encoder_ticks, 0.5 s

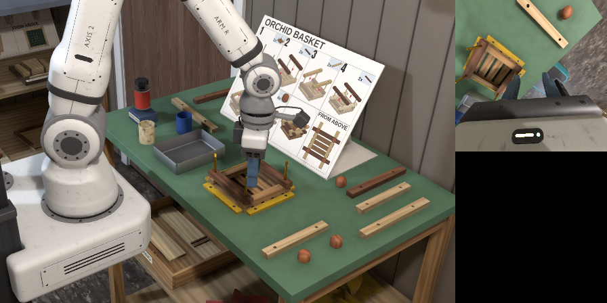R joints 31 10 135 1 36 14, 362 -176 129, 0 1 -100, -71 -71 -1, 45. Torso joints 492. Base. Camera -320 -975 828, 52 68 -53, 81 -59 3
2396,2158,3581,2057,2456,2203,45,492,0,0,2048

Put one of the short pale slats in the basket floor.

2490,2313,3448,2048,2434,1650,45,492,0,0,2048
